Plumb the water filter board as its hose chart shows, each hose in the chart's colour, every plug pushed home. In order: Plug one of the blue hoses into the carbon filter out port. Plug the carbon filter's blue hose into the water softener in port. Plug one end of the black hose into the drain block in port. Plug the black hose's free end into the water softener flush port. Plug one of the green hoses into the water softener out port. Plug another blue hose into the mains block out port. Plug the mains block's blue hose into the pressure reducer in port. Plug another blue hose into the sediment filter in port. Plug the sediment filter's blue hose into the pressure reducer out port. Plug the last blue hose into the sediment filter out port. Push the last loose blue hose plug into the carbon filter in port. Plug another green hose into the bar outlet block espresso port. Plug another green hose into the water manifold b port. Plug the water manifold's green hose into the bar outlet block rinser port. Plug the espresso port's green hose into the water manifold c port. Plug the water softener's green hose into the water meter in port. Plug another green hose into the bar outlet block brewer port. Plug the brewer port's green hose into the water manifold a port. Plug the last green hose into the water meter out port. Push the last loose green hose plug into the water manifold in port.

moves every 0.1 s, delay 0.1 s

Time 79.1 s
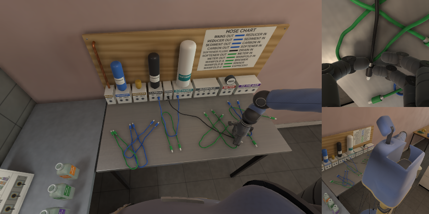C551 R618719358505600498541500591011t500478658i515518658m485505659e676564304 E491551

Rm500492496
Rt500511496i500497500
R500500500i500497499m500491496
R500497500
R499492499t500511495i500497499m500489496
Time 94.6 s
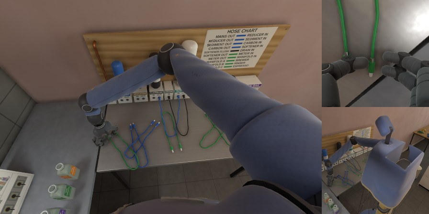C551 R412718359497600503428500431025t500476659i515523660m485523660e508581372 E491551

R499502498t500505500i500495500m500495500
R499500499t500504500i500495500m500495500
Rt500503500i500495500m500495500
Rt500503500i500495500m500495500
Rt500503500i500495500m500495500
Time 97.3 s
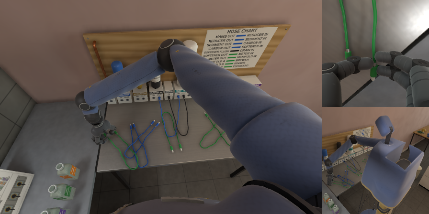C551 R411713359496600504428500431003t500485658i515508659m485513660e508577373 E491551

R514458505500502500500t500518488i500487492
R524449508499503499500t500519488i500487492m500482491e528467513
R533445511499504499500e536462514
R537446512499505499500i500487492e541462513
R540446514499506499500m500481490e543464511
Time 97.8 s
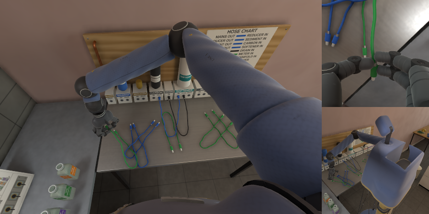C551 R421691362497600504425500434001t500487658i515507659m485513660e520562379 E491551

R540444514499506499500i500486491
R540443514499506499500
R541445513499505498500e545464503
R540444513499505498500e544461500
R540443514499506498500e544461497
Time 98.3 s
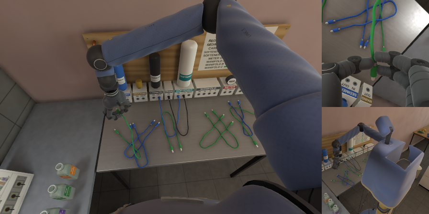C551 R443661370497600504418500443000t500487658i515506659m485513660e545542382 E491551

R540444514499506498500e545465495
R540443514499506499500e545465492
R539443513499506499500
R540444513498505498500
R540444514498505498500
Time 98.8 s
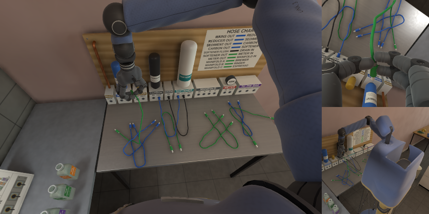C551 R464632377498600503412500452000t500486658i515506659m485512660e570522379 E491551

R540444514499506499500e542469483
R540443513499506499500e540469481
R541444512499506499500e538467478
R542445511499506499500e538461473
R545447508499506499500e538459469
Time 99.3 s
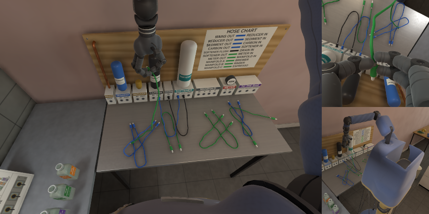C551 R487602385499600502408499461000t500486658i515506659m485512660e593505368 E491551

R550454502500507499500e545467466
R554462495501507501500e551475462
R554477487502507502500e557479457
R551489481503507504500e559493458
R549502474503506504500e561507459
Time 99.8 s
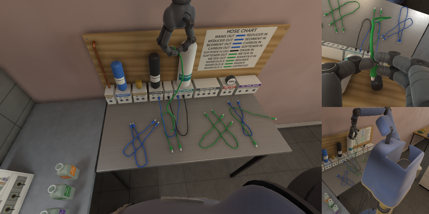C551 R514581385497600503404498473000t500486658i515506659m485512660e619487348 E491551

R547514470502505504500e562520461
R545525469502505504500e561533464
R542536473502505504500e557543467
R538547481500504504500e549548471
R530555492499503504500e539548478
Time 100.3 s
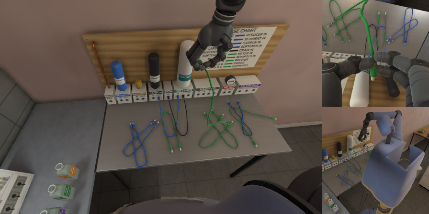C551 R541594370487599510402489484000t500486658i515506659m485512660e655504325 E491551

R522560505499503503500e526545488
R513562515498502502500e514538499
R506561523498500502500e505534507
R501560529498500502500e499530513
R499560532498500502500e494528517
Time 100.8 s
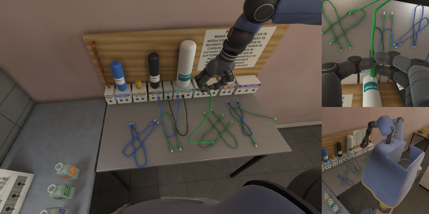C551 R550624375482598507402483487000t500486658i515506659m485512660e660520325 E491551

R498559533499500502500e489526520
R498558533499500503500e489527519
R497558533500499504500e491529517
R497558534502499506500e493531513
R497559534502500507500e490532514
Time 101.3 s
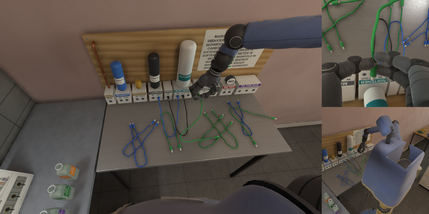C551 R550657392478598502403478487000t500486658i515506659m485512660e654534336 E491551

R498559534502500507500e489533514
R497556534503500507500
R496549532503500505500
R496536529502500504500
R495525526e483516515
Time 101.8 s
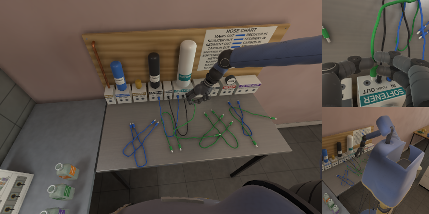C551 R550689410468595504406468486000t500486658i515506659m485512660e647550344 E491551

R496517523
R495510518
R497504509
hold
hold
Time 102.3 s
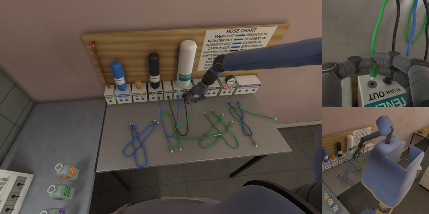C551 R549699420466594504407466486000t500486658i515506659m485512660e641556350 E491551

R499497499501500500500
R499498500502501500500
R498498503503502500500
R498498504503502501500
R498498504
